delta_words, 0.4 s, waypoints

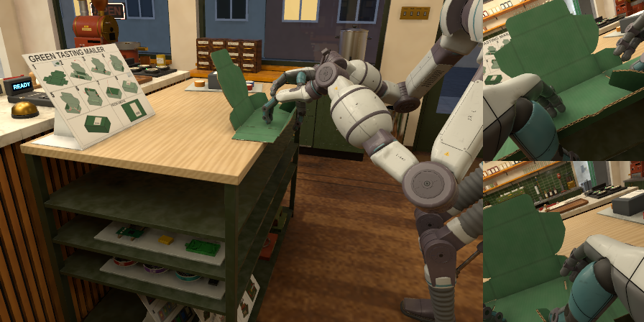R 170 308 1422, -51 63 -59, -78 -4 63, 61, tips 21 17 153, 30 99 155, 6 99 154. L 155 366 1241, -15 95 28, 93 23 -30, 78, tips 22 -9 153, 30 -107 154, 6 -107 154. Base. Camera 1240, 0 39 92, 100 -1 0

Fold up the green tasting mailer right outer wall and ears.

R right 6 down 16 away 68 tipaway 4 cw 1 tipleft 4 open 34t502479499i500515500m500515500 L right 2 down 8 away 1 tipright 2 close 3t500500500i500500500m499506501 B500500500
